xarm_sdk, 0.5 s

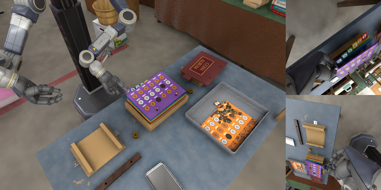R 536 -353 213, 49 85 -20, -10 -18 -98, 19, tips 15 30 124, 24 64 125, 6 64 125, -10 40 66, -22 40 59. L 607 -95 88, 98 16 6, -4 -14 99, 0, tips 14 -43 123, 23 -57 125, 6 -56 124, -10 -43 56, -22 -41 51. Base. Camera 1064 -380 727, -47 40 -79, 66 75 -2
right.set_servo_cartesian([535.7, -352.9, 212.9, -101.7, 0.0, -29.7])
right.set_gripper_position(169)
right.move_thumb(15.0, 29.6, 123.9)
right.move_index(23.9, 63.7, 125.4)
right.move_middle(6.2, 63.6, 125.4)
right.move_ring(-9.8, 40.1, 66.1)
right.move_little(-21.8, 39.6, 59.0)
left.set_servo_cartesian([607.4, -95.2, 88.2, 86.5, -7.4, 99.8])
left.set_gripper_position(0)
left.move_thumb(13.9, -42.6, 123.2)
left.move_index(23.2, -56.9, 125.0)
left.move_middle(6.4, -55.9, 124.0)
left.move_ring(-10.1, -43.2, 55.7)
left.move_little(-21.8, -41.5, 50.6)
base.move(0.0, 0.0, 0.0)

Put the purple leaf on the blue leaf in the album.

right.set_servo_cartesian([535.5, -353.1, 213.0, -101.7, -0.1, -29.7])
right.move_thumb(15.2, 29.5, 123.9)
right.move_index(24.2, 64.5, 125.5)
right.move_middle(6.5, 63.8, 124.5)
right.move_ring(-9.8, 40.0, 66.1)
right.move_little(-21.6, 39.6, 59.1)
left.set_servo_cartesian([608.9, -94.7, 78.2, 90.6, -7.5, 99.3])
left.set_gripper_position(4)
left.move_thumb(17.9, -82.9, 97.2)
left.move_index(18.6, -32.2, 112.6)
left.move_middle(4.5, -37.8, 113.6)
left.move_ring(-10.2, -43.5, 55.6)
left.move_little(-21.0, -40.7, 51.4)
base.move(0.0, -0.2, 0.0)
